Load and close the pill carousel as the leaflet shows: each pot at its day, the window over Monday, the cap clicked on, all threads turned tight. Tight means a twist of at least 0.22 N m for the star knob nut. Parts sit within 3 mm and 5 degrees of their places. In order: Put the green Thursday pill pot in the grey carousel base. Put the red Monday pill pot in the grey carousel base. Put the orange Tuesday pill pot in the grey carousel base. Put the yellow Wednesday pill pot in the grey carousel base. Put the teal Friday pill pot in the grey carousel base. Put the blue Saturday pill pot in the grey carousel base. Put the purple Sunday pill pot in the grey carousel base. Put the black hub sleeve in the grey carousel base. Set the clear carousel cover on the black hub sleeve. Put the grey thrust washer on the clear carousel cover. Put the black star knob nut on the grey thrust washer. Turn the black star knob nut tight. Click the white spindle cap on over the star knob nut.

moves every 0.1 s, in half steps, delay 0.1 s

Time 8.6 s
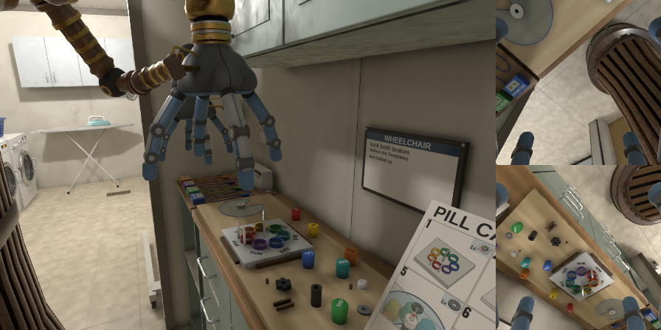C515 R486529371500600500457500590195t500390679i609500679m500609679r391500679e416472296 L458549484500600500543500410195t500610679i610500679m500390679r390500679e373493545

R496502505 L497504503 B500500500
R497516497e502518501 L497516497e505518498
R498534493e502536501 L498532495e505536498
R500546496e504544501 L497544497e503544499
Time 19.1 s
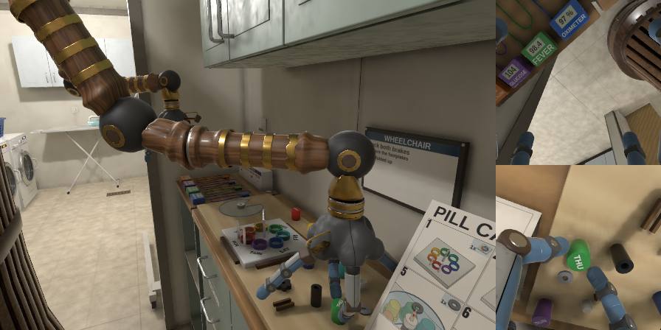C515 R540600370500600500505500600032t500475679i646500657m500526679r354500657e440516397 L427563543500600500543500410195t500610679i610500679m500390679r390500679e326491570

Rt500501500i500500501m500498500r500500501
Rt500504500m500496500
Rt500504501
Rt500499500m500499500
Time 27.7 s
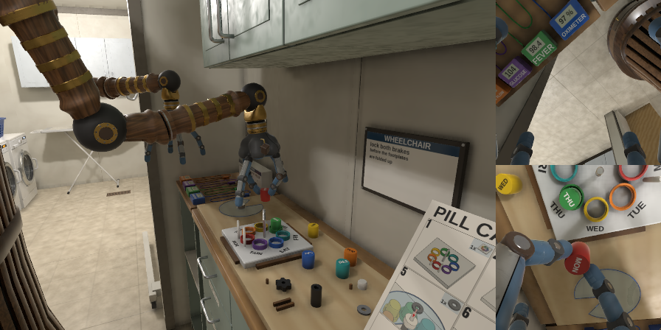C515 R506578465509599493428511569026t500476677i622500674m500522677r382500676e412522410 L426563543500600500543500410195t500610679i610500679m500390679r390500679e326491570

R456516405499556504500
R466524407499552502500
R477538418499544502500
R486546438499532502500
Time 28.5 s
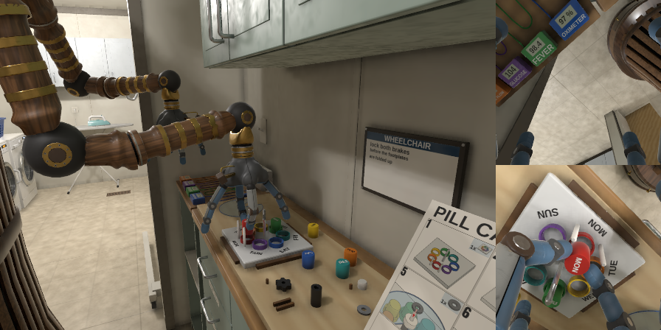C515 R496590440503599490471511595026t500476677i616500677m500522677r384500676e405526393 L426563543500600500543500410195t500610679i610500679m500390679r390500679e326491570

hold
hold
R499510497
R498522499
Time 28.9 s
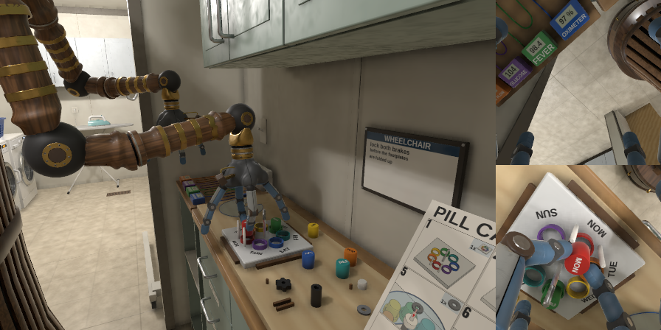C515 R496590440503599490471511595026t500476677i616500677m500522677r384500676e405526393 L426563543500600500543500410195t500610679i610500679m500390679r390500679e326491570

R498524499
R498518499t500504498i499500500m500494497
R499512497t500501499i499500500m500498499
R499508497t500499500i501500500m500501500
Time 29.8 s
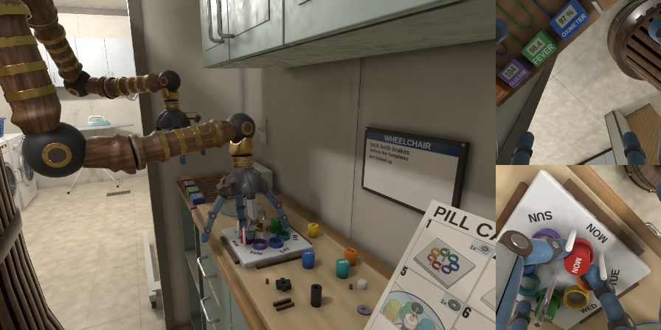C515 R496596440503599490471511595031t500474678i617500677m500524677r384500676e405526393 L426563543500600500543500410195t500610679i610500679m500390679r390500679e326491570

R504456491500504500500t500497500m500502500
R514438480502520501500i512500494m500505501r488500494
R527428465504538501500t500496501i517500490m500505501r483500491
R544434449504552501500i521500487m500504501r483500490e525492540
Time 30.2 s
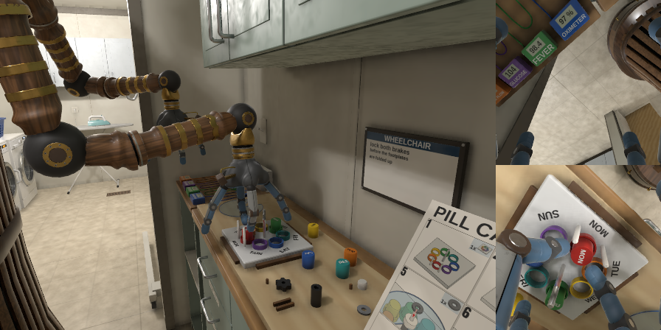C515 R498586438503600491481510598036t500472678i623500674m500527678r378500674e406526394 L426563543500600500543500410195t500610679i610500679m500390679r390500679e326491570

R559450437502560501500t500498501i517500487m500503501r484500489
R570466437502562501500i512500490r487500490
R580476439503564499500r490500492
R584484445503562499500i503500498r494500495
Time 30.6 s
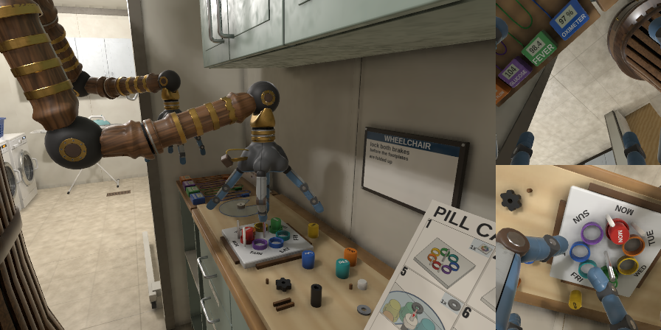C515 R512576425498600493526507596042t500469679i639500663m500531679r359500661e415523404 L426563543500600500543500410195t500610679i610500679m500390679r390500679e326491570

R588488451503562499500
R593492461501564496500i505500496
R597494472500564494500i505500495
R598500481500562494500e591442549
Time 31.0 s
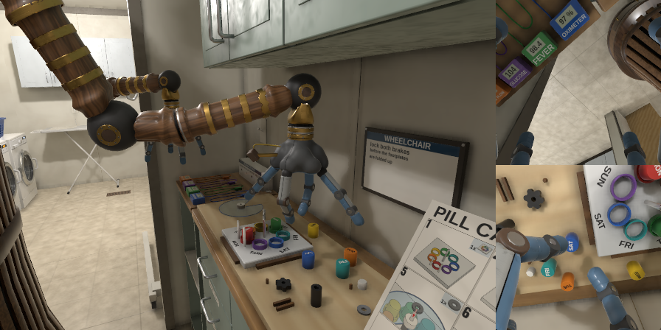C515 R532574416496600497568505573042t500469679i643500660m500531679r355500658e433514416 L426563543500600500543500410195t500610679i610500679m500390679r390500679e326491570

R598506487502562494500i503500497
R593524498500562494500i503500497
R583544503500562494500i503500497
R561560505500556494500i503500497
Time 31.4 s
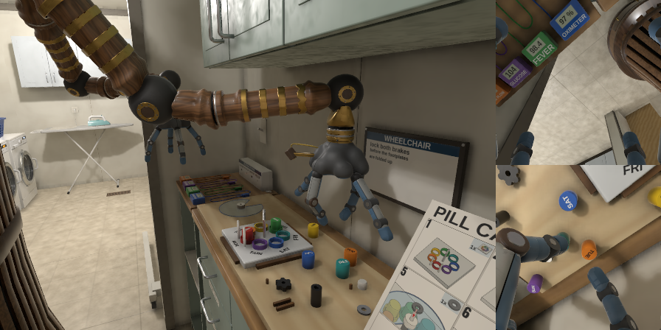C515 R553578415497600500594503534042t500469679i642500661m500531679r355500658e453501421 L426563543500600500543500410195t500610679i610500679m500390679r390500679e325491570

R535570503498548493500i503500497
R514562501500528494500i503500497
R503542499
R498520499i503500497
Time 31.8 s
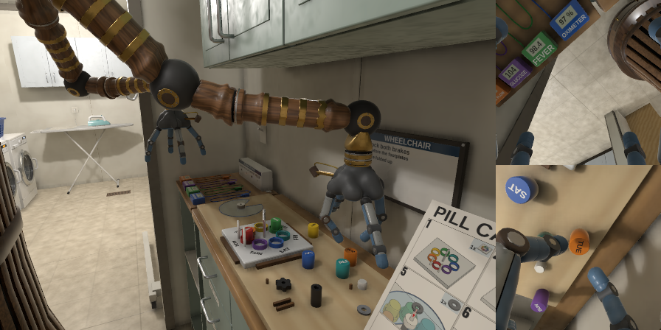C515 R560591416499600500600501505042t500469679i640500663m500531679r355500658e459497418 L427563543500600500543500410195t500610679i610500679m500390679r390500679e325491570

R496506499499500497500i507500494
R498500499
Ri508500493
Ri503500497
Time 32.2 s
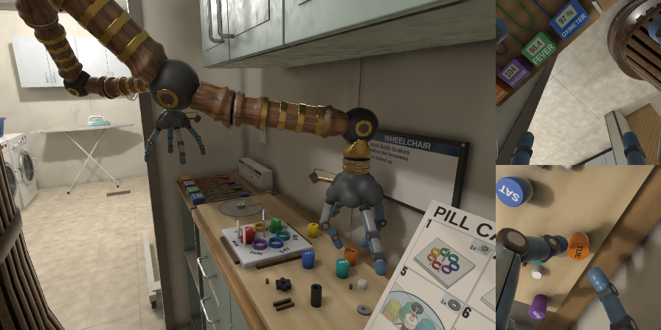C515 R560593416500600500600500505042t500469679i644500659m500531679r355500658e458497418 L426563543500600500543500410195t500610679i610500679m500390679r390500679e325491570

hold
R497508497
R494526498502500501500
R494532498t500506500m500494500
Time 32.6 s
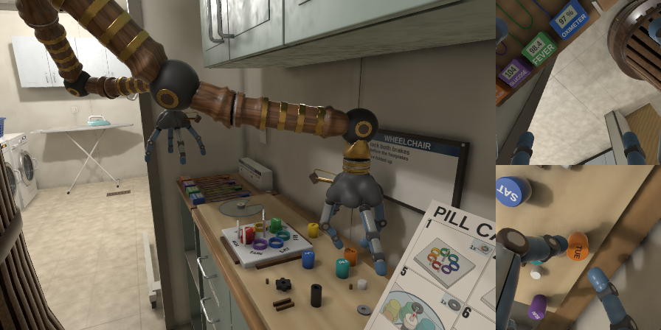C515 R560595416500600500600500505042t500469679i646500658m500531679r355500658e459497417 L426563543500600500543500410195t500610679i610500679m500390679r390500679e325491570

R497526497t500511500m500489500
R497514497t500503499i499500501m500495498r500500501
Rt500501500i500500501m500498500r499500500
Rt500502499m500497499
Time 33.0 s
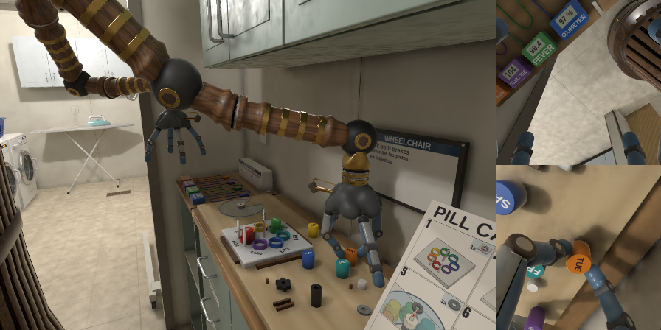C515 R560600416500600500600500505029t500476679i646500658m500524679r354500657e460497416 L427563543500600500543500410195t500610679i610500679m500390679r390500679e325491570

Rt500507498i497500503m500492497r502500502
Rt500509496i493500506m500487494r507500506
R497488501t500508496i490500508m500487494
R496470505i491500507r508500506
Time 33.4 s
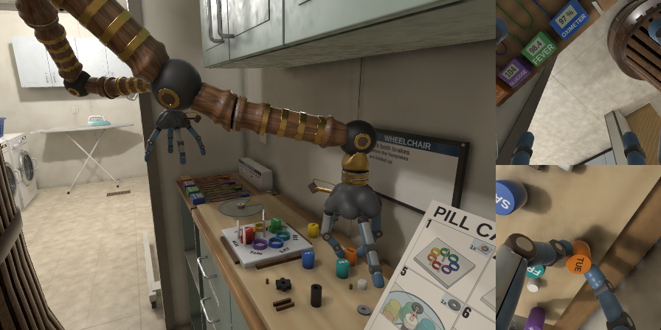C515 R560600416500600500600500505026t500478678i641500662m500523678r358500661e459497417 L426563543500600500543500410195t500610679i610500679m500390679r390500679e325491570

R489454523500498500500i492500506r508500506e486496529
R476446551i492500505r508500506
R462450575499496502500i492500505r508500505
R449468585499492502500i492500505r508500505
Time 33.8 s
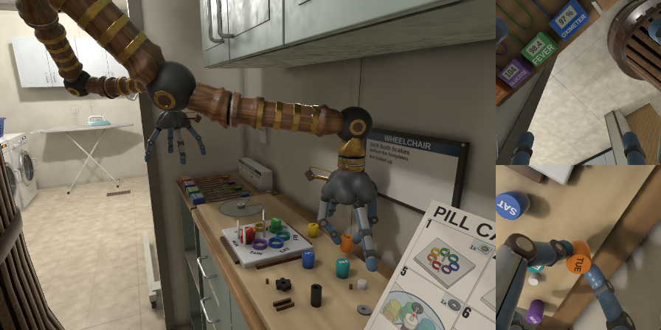C515 R557590424500600501600500507025t500478678i630500670m500523678r367500668e452499424 L427563543500600500543500410195t500610679i610500679m500390679r390500679e325491570

R440480588500490500500i492500505r507500504
R429486582500492500500r508500505
R418488571499492502500e434522526
R410490559501492503500e426526518
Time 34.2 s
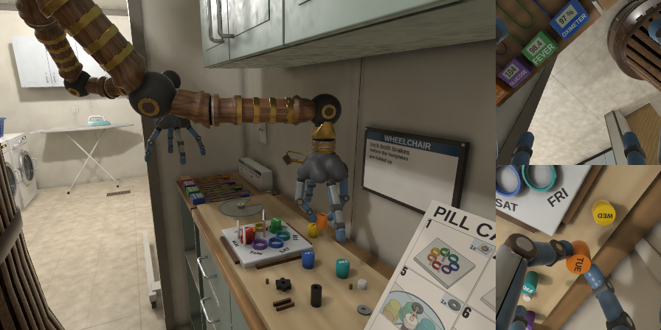C515 R543585443501600500599499513025t500478678i622500675m500523678r377500674e436505431 L426563543500600500543500410195t500610679i610500679m500390679r390500679e326491570

R402488547501490503500
R395488532501490503500
R390492517501492503500
R389496504501492503500
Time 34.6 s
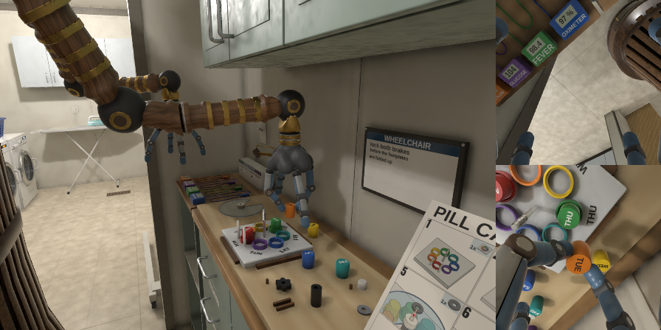C515 R521582453501600500598499520025t500478678i621500675m500523678r379500676e416515426 L426563543500600500543500410195t500610679i610500679m500390679r390500679e326491570

R394508495499490502500
R406526489500492504500
R430538486500496504500e464524443
R461540489
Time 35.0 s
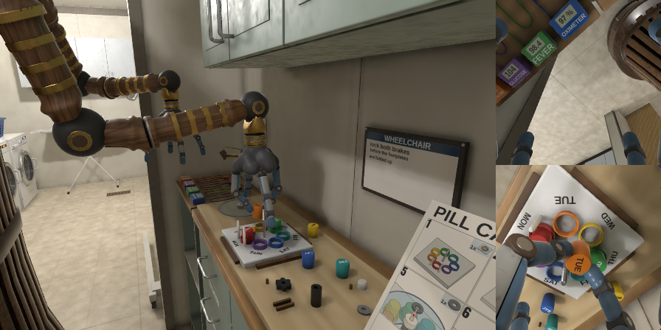C515 R500585452501600500597499525025t500478678i621500675m500523678r379500676e403523409 L426563543500600500543500410195t500610679i610500679m500390679r390500679e326491570

R485530494
R495514496
hold
R497498497
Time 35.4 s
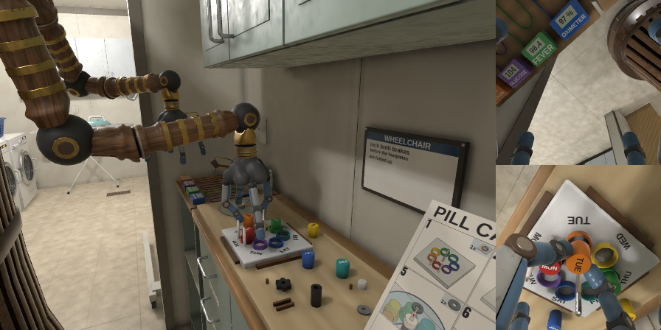C515 R497591451500600500597500526025t500478678i621500675m500523678r379500676e402524407 L427563543500600500543500410195t500610679i610500679m500390679r390500679e326491570

hold
hold
R500510496
R501520496
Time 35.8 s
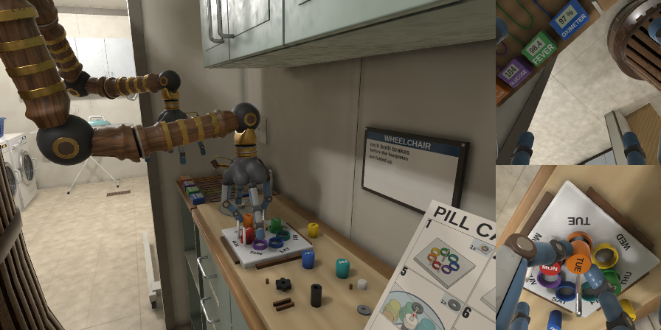C515 R497591451500600500597500526025t500478678i621500675m500523678r379500676e402524407 L426563543500600500543500410195t500610679i610500679m500390679r390500679e326491570

R501520498
R499516497t500506497m500491496
R498512495t500502499m500497499
R500508496t500499500m500501500
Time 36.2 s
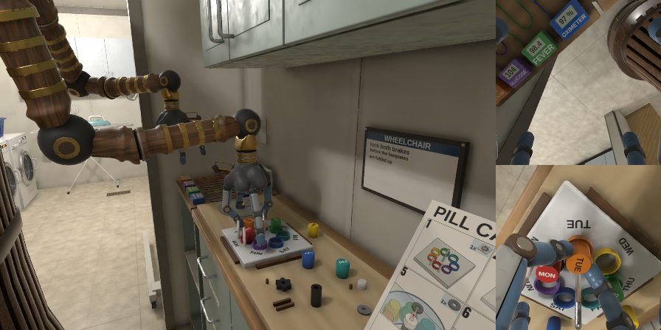C515 R497595451500600500597500526026t500478678i621500675m500523679r379500676e402524407 L426563543500600500543500410195t500610679i610500679m500390679r390500679e326491570

Rt500499500m500501500
Rt500498500m500502500
Rt500498500m500502500
Rt500497500m500503500
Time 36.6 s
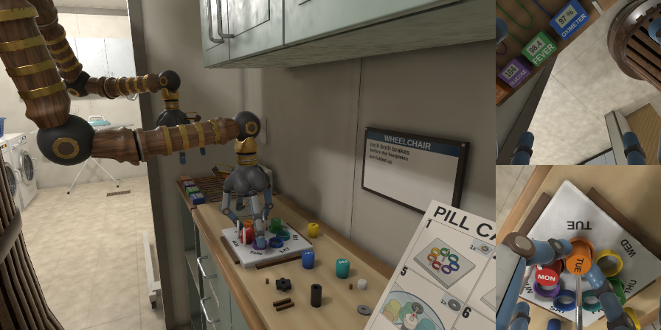C515 R497596451500600500597500526030t500475679i621500675m500525679r379500676e402524407 L426563543500600500543500410195t500610679i610500679m500390679r390500679e326491570

Ri504500497r495500497
R497496497t500498500i513500491m500502500r486500491
R497480497i515500490r485500491
R500460500500498500500t500497500i516500489m500503500r485500490
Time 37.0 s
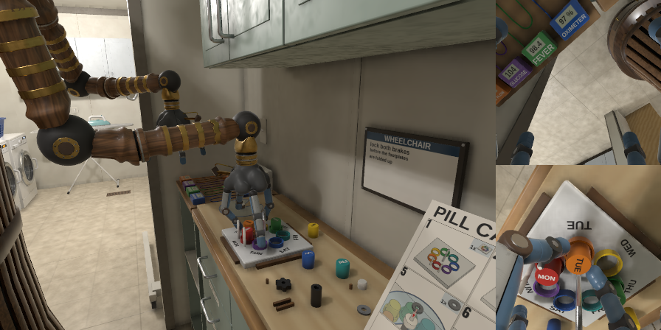C515 R497594451500600500597500526035t500472679i631500669m500527679r368500669e402524407 L426563543500600500543500410195t500610679i610500679m500390679r390500679e326491570

R513438505500494500500t500496500i512500491m500504500r488500490
R528430511500490500500t500497500i509500493r492500493
R555454519500484500500i506500495r494500494e541466583
R583486524500478500500r496500496e562456593
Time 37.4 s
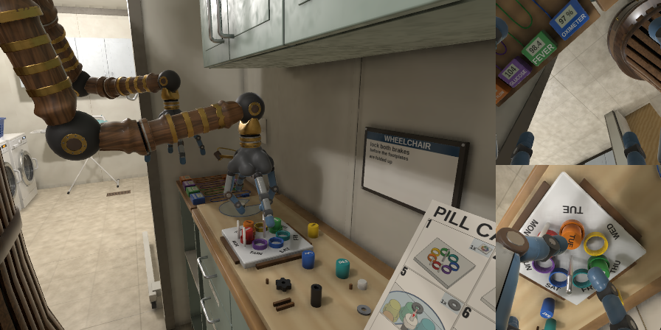C515 R504582454500600500594500533043t500469679i644500659m500531679r357500660e406520417 L426563543500600500543500410195t500610679i610500679m500390679r390500679e326491570

R595510520500478500500
R599524511498478499500i501500499r498500499
R597530500499476497500
R594530490501476496500
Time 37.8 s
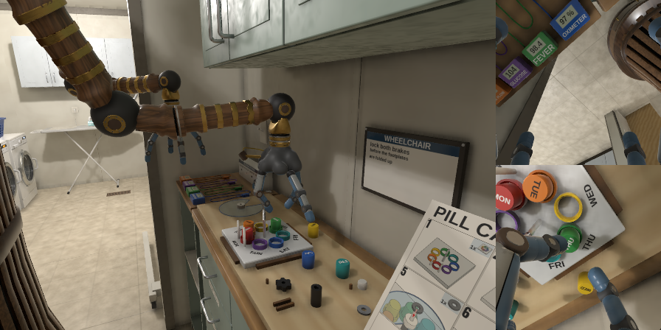C515 R525587457498600499587502550043t500469679i646500658m500531679r353500657e425510430 L427563543500600500543500410195t500610679i610500679m500390679r390500679e326491570

R586528482501478496500
R577524479501482496500
R557518482501486496500
R536512484501490496500
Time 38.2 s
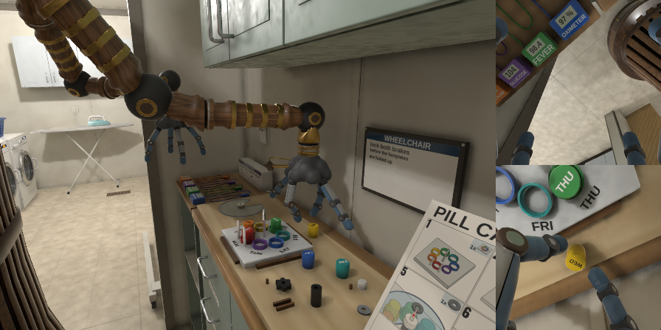C515 R542592453499600500579501562043t500469679i646500658m500531679r354500657e443502430 L427563543500600500543500410195t500610679i610500679m500390679r390500679e326491570

R514506491
hold
hold
hold
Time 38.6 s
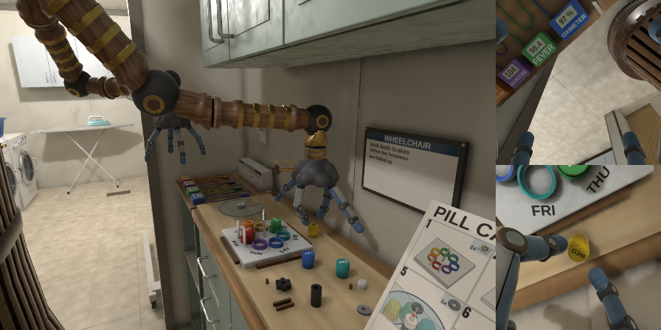C515 R544593453500600500578500563043t500469679i646500658m500531679r354500657e444502429 L426563543500600500543500410195t500610679i610500679m500390679r390500679e325491570

hold
hold
R501516498
R501532498498500499500t500502500m500497500
R500532496t500508500m500492500
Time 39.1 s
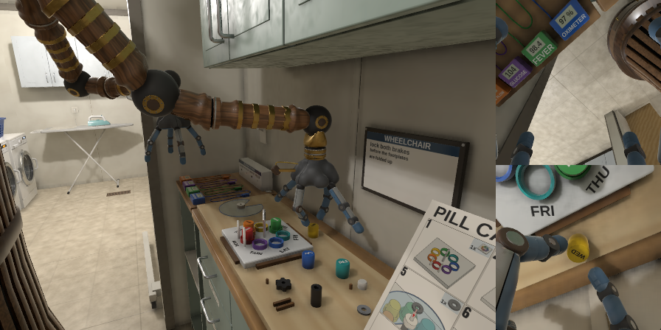C515 R545596453500600500578500563043t500469679i646500658m500531679r354500657e446501429 L426563543500600500543500410195t500610679i610500679m500390679r390500679e326491570

R500520496t500504500m500497500
R497508497t500504498i498500502m500494497r502500502
Rt500502500i501500500m500497500r501500500
Rt500504501m500496501
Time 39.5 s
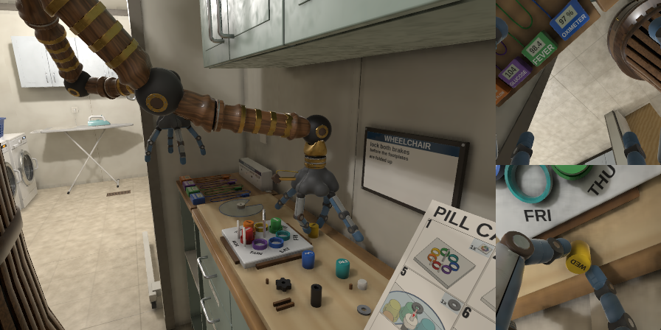C515 R545600453500600499578500563030t500475678i645500658m500525678r355500658e447501428 L426563543500600500543500410195t500610679i610500679m500390679r390500679e326491570

Rt500502501r499500499
R496498499502498501500t500500499m500499500
R488486508502490501500t500503498i499500501m500494497r496500497
R477470521502482501500t500506497i496500503m500490494r501500501e481502516
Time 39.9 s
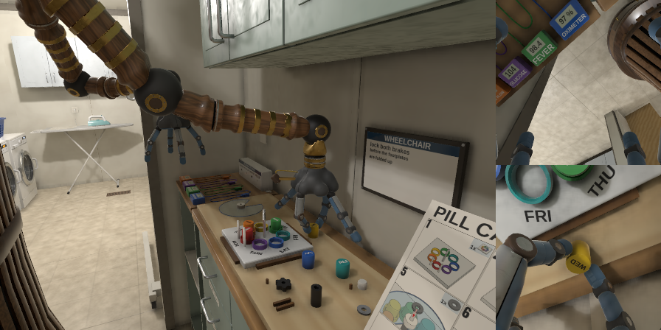C515 R544599453500600500577500564028t500476679i645500658m500524680r357500661e445502428 L426563543500600500543500410195t500610679i610500679m500390679r390500679e326491570

R457458539500470500500t500508496i492500507m500488493r507500505
R437454550500460500500i492500507r509500507
R420452544500456500500t500508496i492500506m500490495r508500506
R409452529499454502500i492500506r508500506
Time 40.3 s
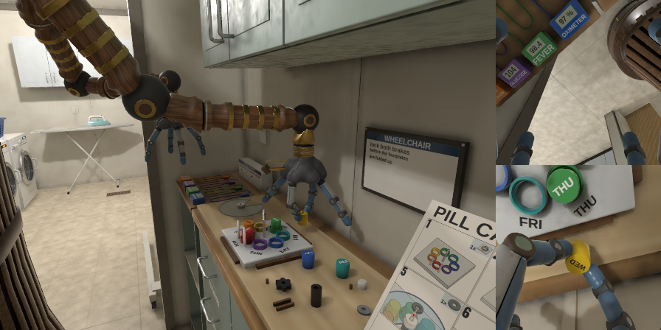C515 R534590462500600500558499581025t500477678i638500665m500522678r364500665e432507430 L426563543500600500543500410195t500610679i610500679m500390679r390500679e326491570

R404456503499454502500i493500505r508500505
R404468477501456503500i492500505r508500505
R415500460501470503500i496500503r507500504
R433530457500486504500i497500502r507500504e456530448
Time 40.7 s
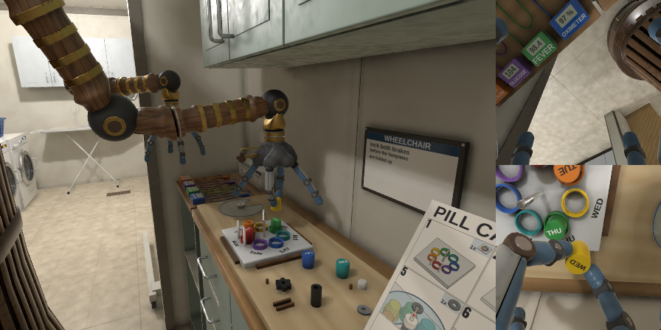C515 R513582462501600500529499596025t500477678i628500671m500522678r373500672e415519418 L426563543500600500543500410195t500610679i610500679m500390679r390500679e326491570

R460542469i497500501r506500503
R484538487i500500499r505500502
R495524496i499500500r504500502
Ri495500503r504500502
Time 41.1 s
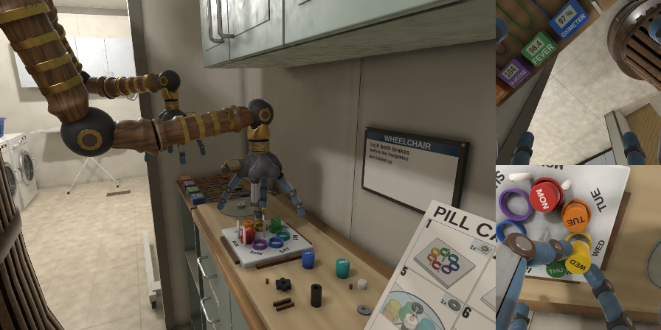C515 R506590457500600500525500597025t500477678i626500672m500522678r380500675e412521413 L426563543500600500543500410195t500610679i610500679m500390679r390500679e326491570

hold
hold
hold
hold
